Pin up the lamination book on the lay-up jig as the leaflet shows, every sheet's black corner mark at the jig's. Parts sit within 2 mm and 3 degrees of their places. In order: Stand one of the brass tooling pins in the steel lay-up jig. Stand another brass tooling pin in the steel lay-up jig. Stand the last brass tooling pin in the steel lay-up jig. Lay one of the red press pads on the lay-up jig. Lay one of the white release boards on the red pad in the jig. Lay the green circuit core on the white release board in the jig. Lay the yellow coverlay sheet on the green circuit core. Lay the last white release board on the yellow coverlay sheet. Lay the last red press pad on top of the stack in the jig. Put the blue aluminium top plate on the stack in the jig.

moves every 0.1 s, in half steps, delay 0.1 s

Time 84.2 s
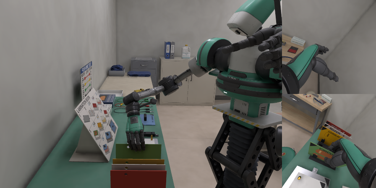C515 R509628491521598494500494400011t517542622i521566626m504570625r487573621l472579610e546581585 L555512371407528477478508597096t515512623i521394624m504394625r487393622l472396602e620583412

Rt504522489i500497499
Rt503517491
Rt503517490i500493498
Rt503518487i500489497
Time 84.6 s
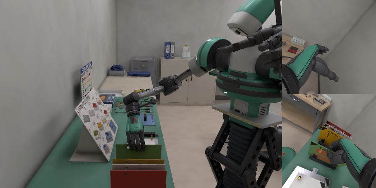C515 R509629491521598494500494400000t520558615i521570626m504571625r487573621l472580610e546581585 L555512371407528477478508597096t515512623i521394624m504394625r487393622l472396602e620583412

Rt502518486
Rt502518485m501497500
Rt502518486m501495500
R500498500m501493500
hold
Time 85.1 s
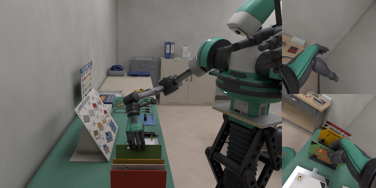C515 R509629492521598494500494400000t520560614i522571626m505571627r487573621l472580610e546581585 L555512371407528477478508597096t515512623i521394624m504394625r487393622l472396602e620583412

R500498500
R500494500500500500500m499498498
R500486502498500500500m498499498
R502474502494502499500m497499498
R502464502488502500500m498497498
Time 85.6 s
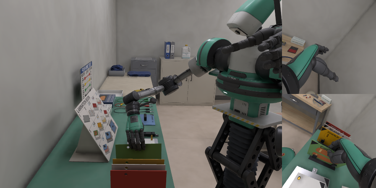C515 R509626492521597492500492400000t519561613i522572626m503573626r487574621l472580610e547581586 L555512371407528477479508597096t515512623i521394624m504394625r487393622l472396602e620583412

R503452504478504499500i499488497m500494497
R501446508470508500500m502491497r501498500
R500446512471510498500
R498450516481512493500m502497501r500499500
